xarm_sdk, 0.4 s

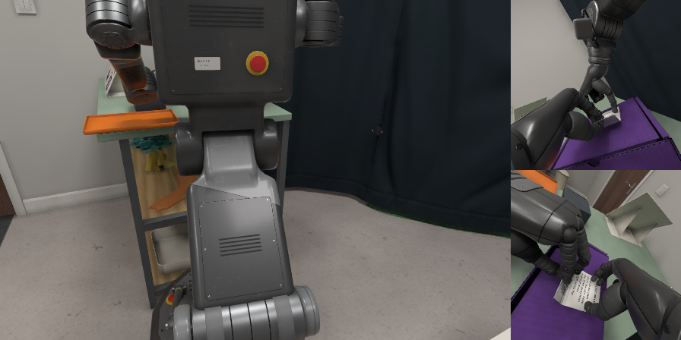R 598 -136 913, 1 0 -100, 37 93 0, 40, tips 15 19 125, 24 74 126, 6 74 125, -10 40 66, -22 39 60. L 529 -121 934, 61 -18 -77, -78 2 -62, 0, tips 15 -39 124, 24 -48 125, 7 -51 124, -10 -43 56, -22 -42 51. Base. Camera -722 87 1148, 87 -20 -44, -22 -98 2
right.set_servo_cartesian([597.8, -136.0, 913.4, 179.8, 0.3, 158.4])
right.set_gripper_position(353)
right.move_thumb(15.2, 19.1, 124.6)
right.move_index(23.9, 74.4, 125.6)
right.move_middle(6.1, 73.5, 125.0)
right.move_ring(-9.8, 40.2, 66.3)
right.move_little(-21.5, 39.3, 60.0)
left.set_servo_cartesian([528.6, -120.6, 934.3, -140.9, -7.4, -97.6])
left.set_gripper_position(0)
left.move_thumb(15.3, -38.9, 124.2)
left.move_index(23.5, -48.4, 125.0)
left.move_middle(7.1, -50.8, 123.7)
left.move_ring(-10.0, -43.2, 56.3)
left.move_little(-22.0, -41.6, 51.2)
base.move(0.0, 0.0, 0.0)

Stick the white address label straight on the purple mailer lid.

right.set_servo_cartesian([597.0, -137.0, 904.8, 180.1, -0.1, 158.5])
right.set_gripper_position(355)
right.move_thumb(14.4, 20.5, 124.6)
right.move_index(24.3, 74.0, 125.1)
right.move_middle(7.1, 77.6, 126.9)
right.move_little(-21.0, 39.4, 59.6)
left.set_servo_cartesian([537.3, -121.2, 940.3, -141.0, -7.5, -97.5])
left.move_thumb(15.5, -37.8, 124.2)
left.move_index(23.7, -49.7, 125.1)
left.move_middle(7.0, -52.0, 123.8)
left.move_ring(-10.1, -42.8, 56.2)
left.move_little(-21.7, -41.6, 51.2)
base.move(-0.1, -0.1, 0.0)
